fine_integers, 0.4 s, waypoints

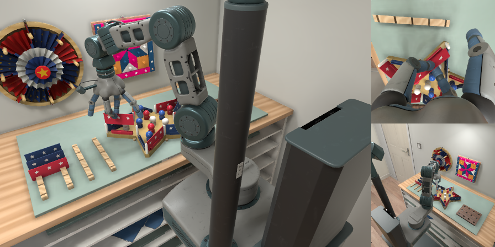R 546 144 124, 0 -4 -100, 73 -69 3, 0, tips 0 -7 156, 98 0 155, 0 7 156, -98 0 155. Base. Camera -294 425 630, 68 -49 -55, -59 -81 -1
54600,14439,12364,28551,12263,-151,0,0,-738,15551,9809,0,15527,0,678,15610,-9763,0,15544,0,0,0

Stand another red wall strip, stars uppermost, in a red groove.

54850,14254,10701,28321,12170,166,0,0,1256,14200,9945,0,15485,0,-2480,13036,-9773,0,15536,17,0,-7
